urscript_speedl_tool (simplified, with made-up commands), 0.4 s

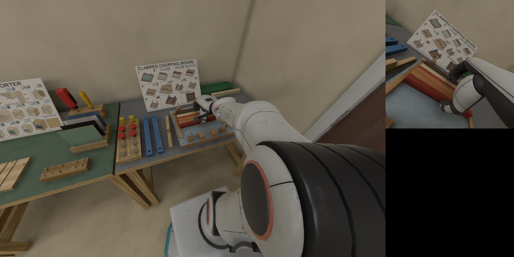R 44 514 593, -10 94 32, -30 -34 89, 70, tips 21 21 176, 33 113 178, 9 112 178, -14 57 94, -31 55 84. Base. Head -19 47. Camera 595, 0 73 68, 100 0 0

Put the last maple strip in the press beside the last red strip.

speedl(in_tool([0.000, 0.021, -0.062, 0.00, 0.00, 0.00]), a=5)
rq_move(124)
set_thumb([0.000, 0.000, 0.000])
set_index([0.000, 0.000, 0.000])
set_middle([0.000, 0.000, 0.000])
set_ring([0.000, 0.000, 0.000])
set_little([0.000, 0.000, 0.000])
set_base([0.000, 0.000, 0.000])
set_head([0.00, 0.00])
